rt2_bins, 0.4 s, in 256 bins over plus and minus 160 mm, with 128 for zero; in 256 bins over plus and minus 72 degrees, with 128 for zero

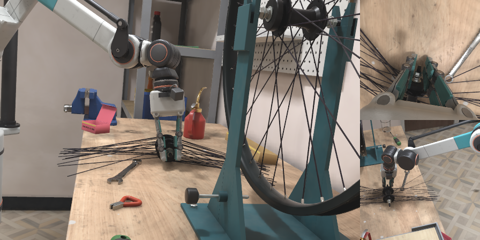R 784 130 41, 24 -7 -97, -76 -63 -14, 23. Camera 1302 -673 275, -52 84 -15, 84 54 10

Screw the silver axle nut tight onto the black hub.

0 124 125 125 181 73 113 206
